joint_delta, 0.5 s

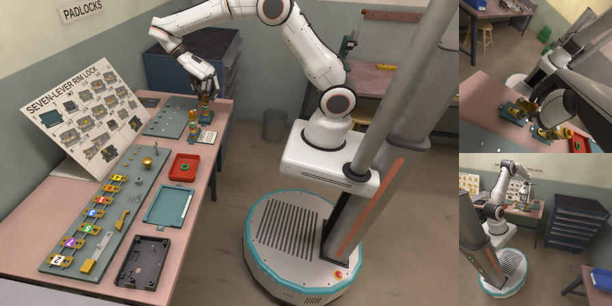R joints -3 39 73 -55 136 124, 573 -7 946, -3 -2 -100, -99 -16 3, 20, tips 21 47 176, 34 88 178, 9 87 177, -15 61 80, -31 59 72. Torso joints 476. Base. Camera 142 845 1443, 26 -72 -65, -93 -36 3

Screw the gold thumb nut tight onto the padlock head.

R610484526812396926485t502511498i499496499m500496498r500500500l501499500 B500500500
